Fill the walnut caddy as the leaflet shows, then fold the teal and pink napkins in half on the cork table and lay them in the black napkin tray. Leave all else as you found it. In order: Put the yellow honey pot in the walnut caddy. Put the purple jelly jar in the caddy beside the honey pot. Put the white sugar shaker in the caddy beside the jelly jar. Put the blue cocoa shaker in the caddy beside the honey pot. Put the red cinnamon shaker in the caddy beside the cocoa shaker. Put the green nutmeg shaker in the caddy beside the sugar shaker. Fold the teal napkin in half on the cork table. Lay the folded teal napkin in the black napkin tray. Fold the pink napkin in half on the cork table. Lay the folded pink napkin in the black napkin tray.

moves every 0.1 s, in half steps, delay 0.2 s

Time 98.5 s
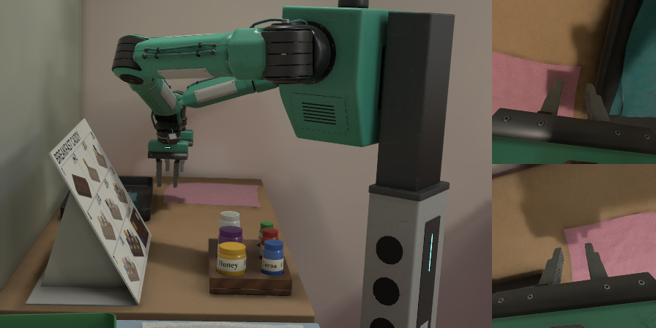C511 R448628851500600500600500503034e536543837 L450628792500600500400500497035e438533708

R501524496 L503526497
R503518497 L500518497
R503514497 L500516497e507510507
R503508497
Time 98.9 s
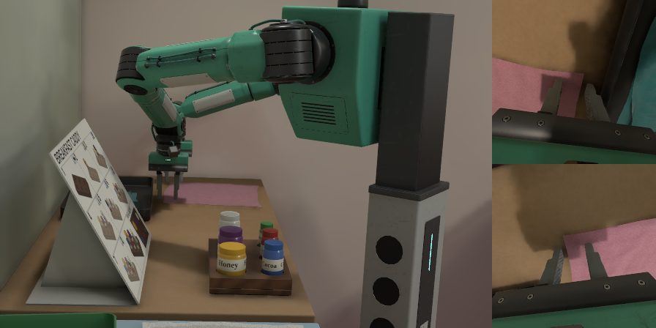C511 R448635850500600500600500504034e535547834 L451636792500600500400500496035e440538709

L501504499
hold
hold
R503504497500500500466 L501504499500500500466
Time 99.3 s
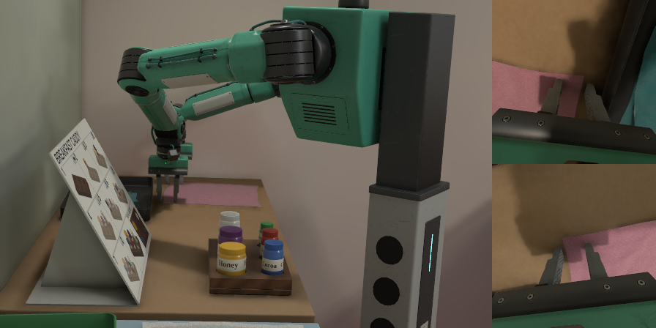C511 R448636851500600500600500504034e534548834 L450637792500600500400500496034e440537710

hold
hold
hold
hold
hold
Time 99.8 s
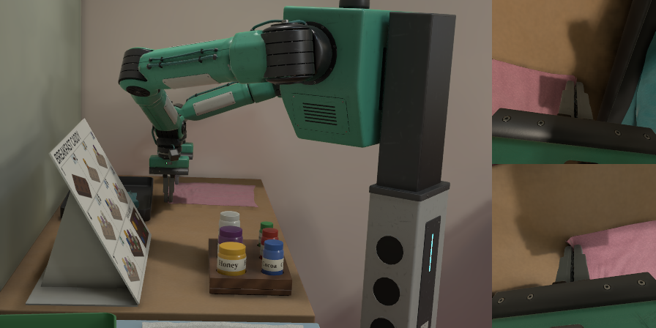C511 R449636851500600500600500504002e534548834 L451637792501600500400501496002e441538710

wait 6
R500496497 L499496496
R506484497e506486509 L504484496
R518462499 L518462499
R533436499 L533438499
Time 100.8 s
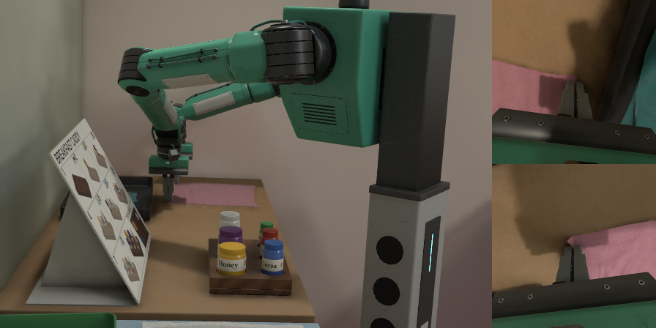C511 R449636850500600500600500504002e535547835 L451637792500600500400500496002e440537710

R547426499 L544426499
R552428499 L552428499e501452510
R557436501 L557438501e506458514
R559442501 L561442502
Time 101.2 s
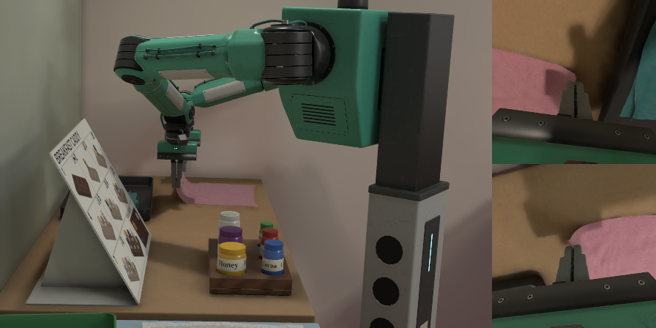C511 R457622851500600500600500504002e546538845 L459623792500600500400500495002e439528710

R557452501 L557454501
R541464499e537476517 L542464500
R525480497 L525480497
R510490496
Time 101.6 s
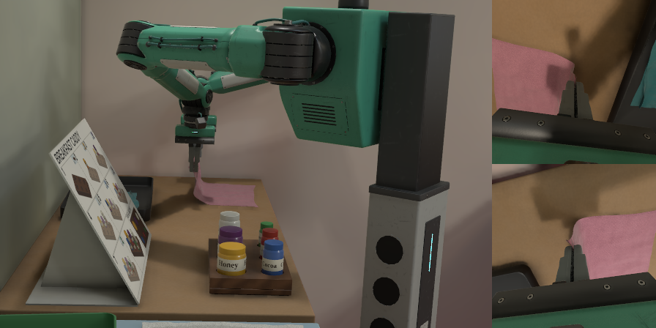C511 R468612851500600500600500504002e559531852 L471613793500600500400500495002e440521712

hold
hold
hold
hold
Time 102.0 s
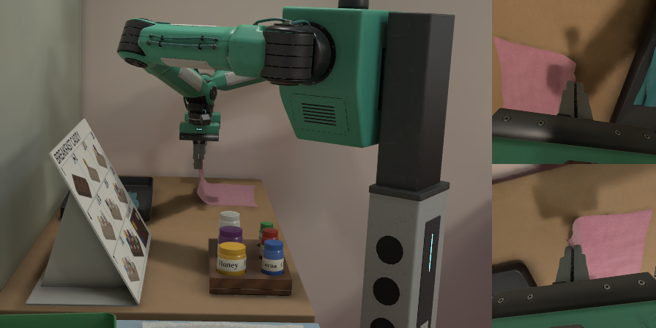C511 R469611851500600500600500504002e560530852 L472612793500600500400500495002e440521712

hold
hold
R514502497 L514502497
R530506496 L531506497
R554510498 L555510496501500501500
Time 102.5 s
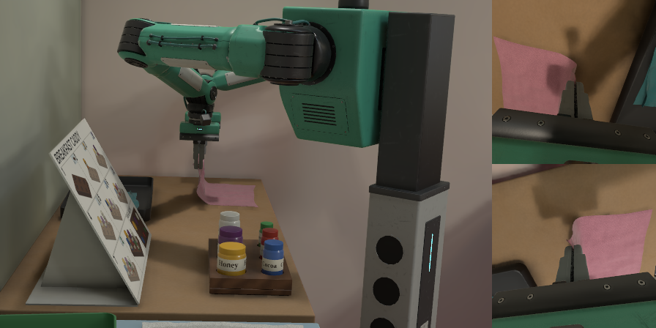C511 R470611851500600500600500504002e560530852 L472612793500600500400500496002e440521712

R572512496 L571514495e520504528
R582516495e563502516 L582518495
R582518495e564500513 L582518495
R579522495e561502511 L578522497
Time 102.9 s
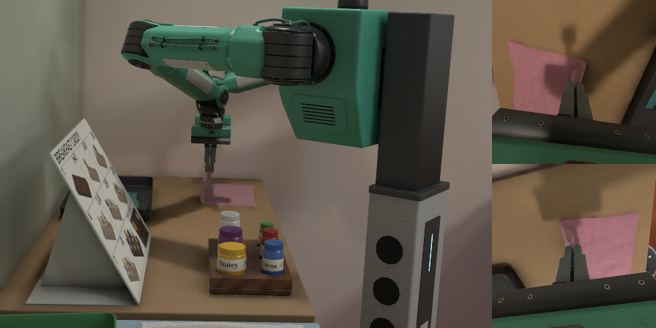C511 R482614851500600500600500504002e573530856 L484615792500600500400500496002e445521718

R575528494e558508508 L574530495
R567532496 L567534496500502500500
R558538496 L558538496
R551544498 L551544498
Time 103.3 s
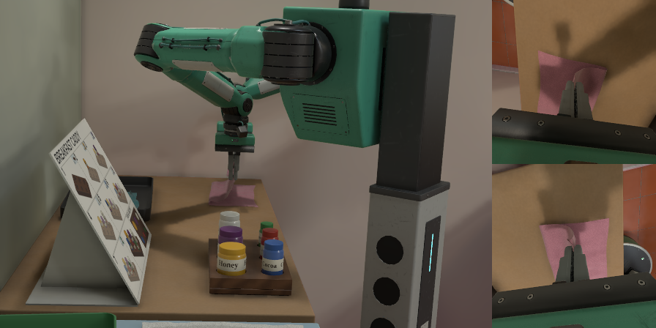C511 R498620851500600500600500504002e587531858 L501621792500600500400500496002e451525726

R545544498 L542546498
R534538498 L533540499
R523528497500500500528 L521528499501500499528
R511514497 L511512497
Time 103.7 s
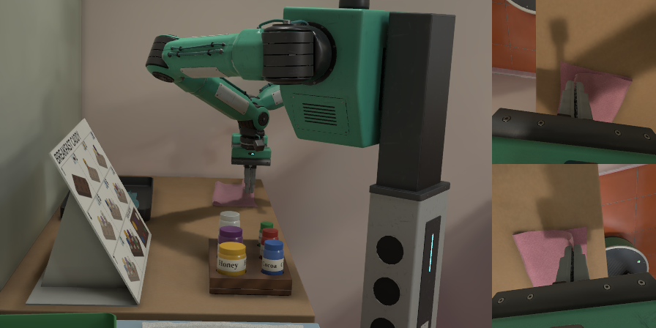C511 R509629851500600500600500504002e593534858 L511631792500600500400500496002e457533730

R504502499 L503502497
hold
hold
hold
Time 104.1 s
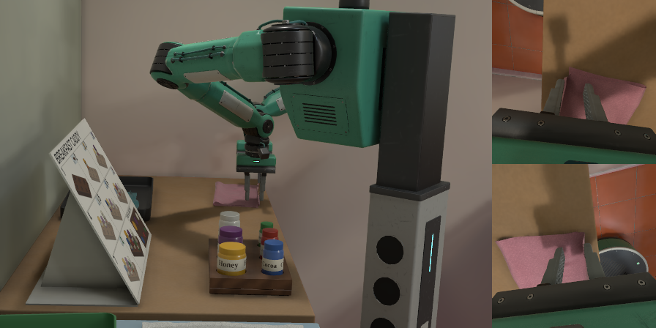C511 R511632851500600500600500504030e594535858 L513633792500600500400500496030e457534731

R503498497 L503498497
R513496499 L514498497
R523492497 L524492499
R523472497 L521472499
R509454497500500500510e513480502 L509454497500500500510
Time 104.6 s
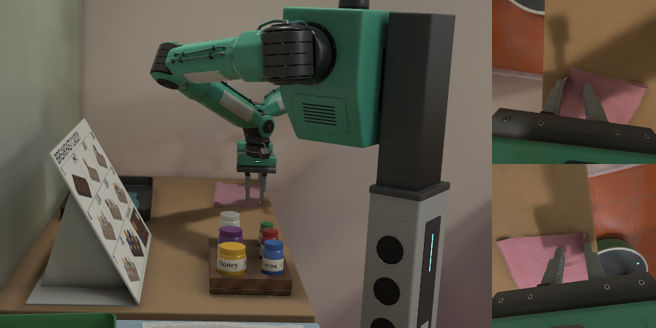C511 R513632851500600500600500504030e597535858 L515633792500600500400500496030e459535732

R476448496e483480503 L476450498
R442456492e449488502 L443458497
R415478491 L417478498e462480467
R405496489 L404496499
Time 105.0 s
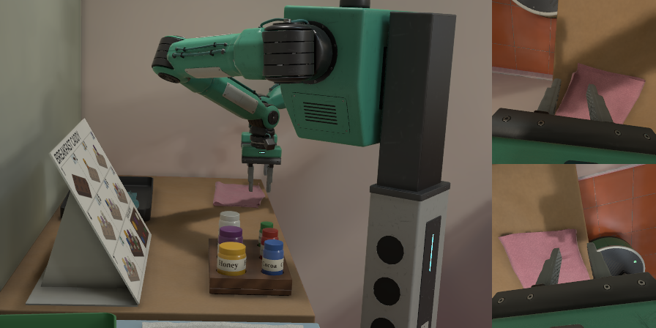C511 R511624851500600500600500504040e594531858 L513625793500600500400500496040e455529729

R405506489 L404506499
R414506489 L414506498
R436504492 L436504498
R460502494 L460502497
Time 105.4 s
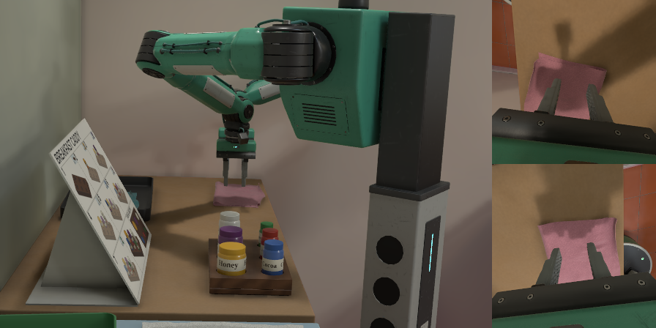C511 R491623849500600499600500504040e576534856 L493624793501600500400501496040e447528721

R483498497501500501500 L482500498
hold
hold
L501498496
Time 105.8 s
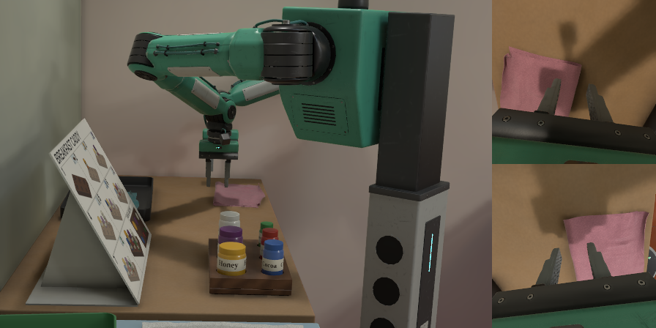C511 R484624848500600500600500504040e571535855 L486625793501600500400501496040e445529719

hold
hold
R499498496
L500498497
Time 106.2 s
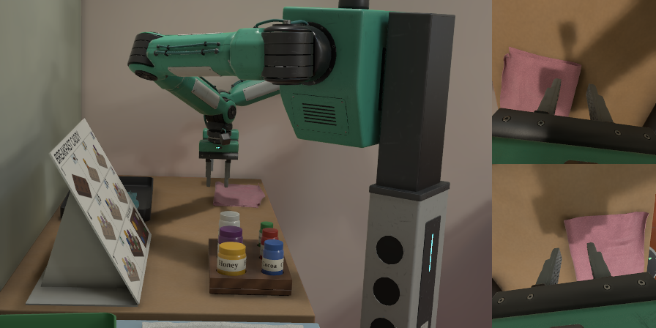C511 R484624849500600500600500504040e571535855 L486625793500600500400500496040e445529719

hold
hold
R501508501 L501510496e504504504
R501520504 L501522496
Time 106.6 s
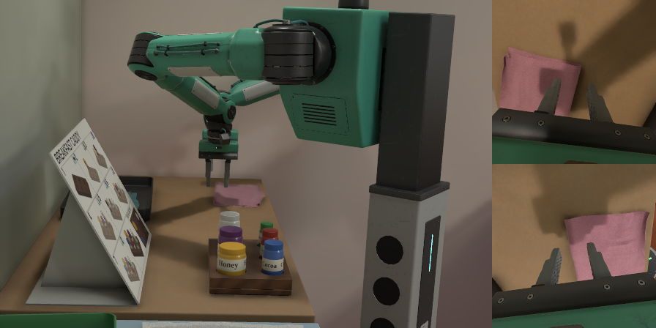C511 R484624848500600500600500504040e571535855 L486625793500600500400500496040e445529719

R503534509 L503534497
R503542509 L503540500
R503538506 L501536499
R501526501 L501528496
